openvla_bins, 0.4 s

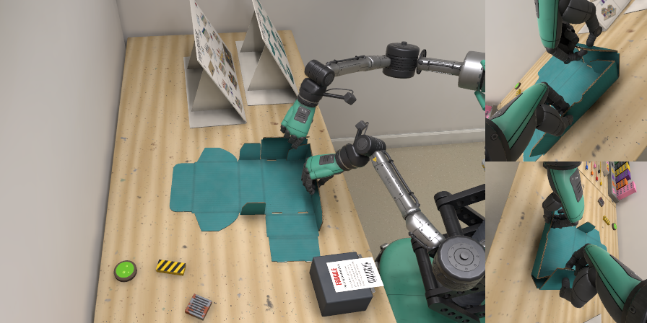R 156 -63 1293, -10 39 92, -39 83 -40, 2, tips 14 31 109, 19 50 109, 6 45 62, -10 43 56, -22 42 51. L 201 62 1240, -6 67 74, 97 21 -11, 0, tips 15 -36 123, 20 -49 125, 4 -47 124, -12 -47 122, -27 -49 109. Base. Camera 1001, 2 -68 -73

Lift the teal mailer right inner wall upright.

128 99 159 78 108 131 48 129 119 127 126 142 128 128 126 133 128 128 132 128 127 130 128 128 128 128 128 128 0 128 128 128 128 128 128 128 128 128 128 128 128 128 128 128 128 128 128
